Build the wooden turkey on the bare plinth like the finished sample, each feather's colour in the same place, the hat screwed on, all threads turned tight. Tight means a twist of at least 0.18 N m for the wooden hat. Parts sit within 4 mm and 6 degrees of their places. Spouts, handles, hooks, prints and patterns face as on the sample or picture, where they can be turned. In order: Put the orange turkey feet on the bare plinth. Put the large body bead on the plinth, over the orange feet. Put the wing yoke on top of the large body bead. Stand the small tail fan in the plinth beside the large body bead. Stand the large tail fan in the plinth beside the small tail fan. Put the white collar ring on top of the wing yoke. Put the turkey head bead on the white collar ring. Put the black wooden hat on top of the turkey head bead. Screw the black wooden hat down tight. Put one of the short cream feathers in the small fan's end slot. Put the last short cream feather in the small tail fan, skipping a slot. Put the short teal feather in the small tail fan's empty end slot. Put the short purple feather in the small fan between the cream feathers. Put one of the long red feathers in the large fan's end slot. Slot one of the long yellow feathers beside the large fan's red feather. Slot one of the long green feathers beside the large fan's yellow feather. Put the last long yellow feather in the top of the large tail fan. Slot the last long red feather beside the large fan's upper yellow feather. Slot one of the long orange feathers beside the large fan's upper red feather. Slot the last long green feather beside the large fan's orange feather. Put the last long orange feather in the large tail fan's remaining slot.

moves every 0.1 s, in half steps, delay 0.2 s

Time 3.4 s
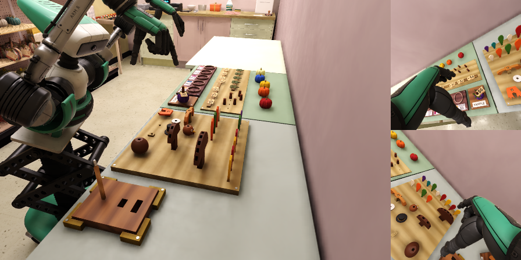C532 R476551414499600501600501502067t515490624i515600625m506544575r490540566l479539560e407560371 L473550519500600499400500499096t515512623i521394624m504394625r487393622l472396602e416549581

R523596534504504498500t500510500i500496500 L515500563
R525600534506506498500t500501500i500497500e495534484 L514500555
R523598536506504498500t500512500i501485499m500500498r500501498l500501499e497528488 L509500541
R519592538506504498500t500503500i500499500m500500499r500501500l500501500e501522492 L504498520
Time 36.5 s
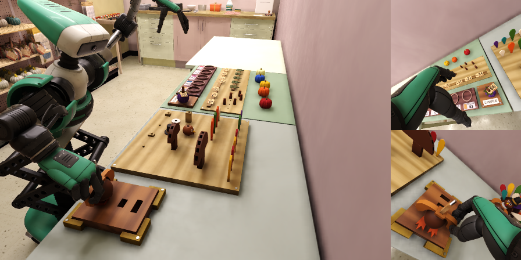C532 R442613351502600502598499478008t515535624i524558626m506557626r490543556l478542551e349612363 L477550534500600499400500498096t515512623i521394624m504394625r487393622l472396602e412554588

Rt500498500i500503500m500502500
R500496500t500495500i500506500m500506500r500500501l500499501
R500488500t500496500r500498503l501497503
R500476500t500498500i500503500r500499506l501497504
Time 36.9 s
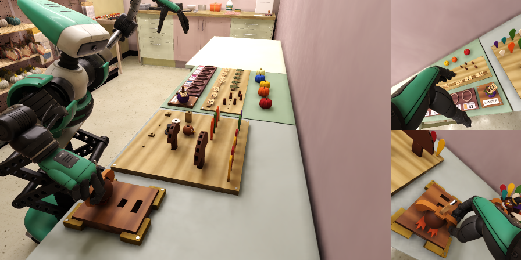C532 R442613351502600502598499478012t515533624i524560626m506560626r490542556l478542551e349612363 L477550534500600499400500498096t515512623i521394624m504394625r487393622l472396602e412554588

R498456500r500499504l501499505
R500438502r500500503l500500503
R504424504r500500502l500500502e542474479
R513420511t500498500i500502500m500502500r500500502l500500502e556466476
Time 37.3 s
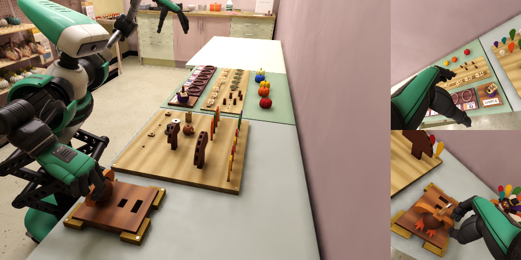C532 R442608351502600502598499478021t515529624i524565626m506565626r490540561l479539555e351610362 L477550534500600499400500498096t515512623i521394624m504394625r487393622l472396602e412554588

R532430529500500502500t500497500i500503500m500503500r500500502
R552448546500500504500r500500502l500500502
R563470565500500504500r500500502
R562488577500500504500r500500502
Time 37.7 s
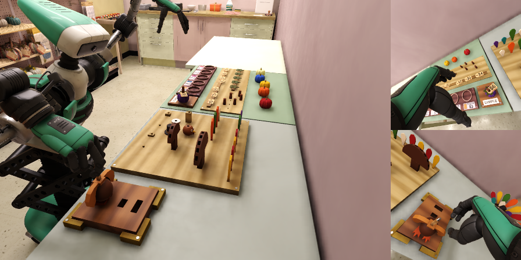C532 R445592354501600502598499478024t515528624i524566626m506566626r490540563l478539558e361603358 L477550534500600499400500498096t515512623i521394624m504394625r487393622l472396602e413555588

R557502587500502504500l501500501
R553512593502502504500
R551516594502502504500
R549516594
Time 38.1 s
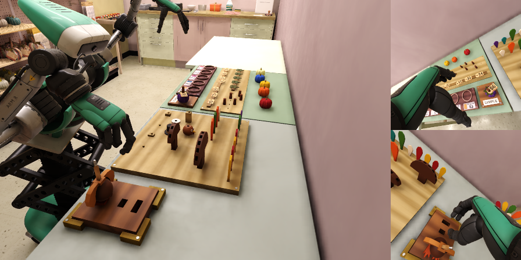C532 R458588370498600502597503478026t515526624i524568626m506568626r490540566l478539559e374594355 L477550534500600499400500498096t515512623i521394624m504394625r487393622l472396602e413554588

R548516596500500504500
R548516596500500504500e569464516
R551516594500502504500e571460520
R549514594500502504500
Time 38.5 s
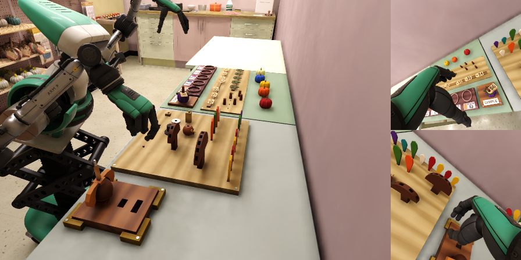C532 R469592390495600503597506477026t515526624i524568626m506568626r490540566l479539560e387588356 L477550534500600499400500498096t515512623i521394624m504394625r487393622l472396602e413554588

R549518594502502504500
R551518590
R542518578500500502500
R529518561500500502500
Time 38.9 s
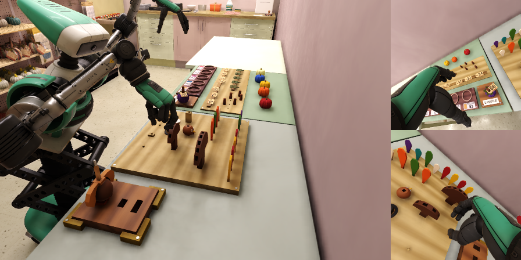C532 R479596411491600503597510476026t515526624i524568626m506568626r490540566l479539560e403580362 L477550534500600499400500498096t515512623i521394624m504394625r487393622l472396602e412554589

R515518533
R507516511
hold
R498502500
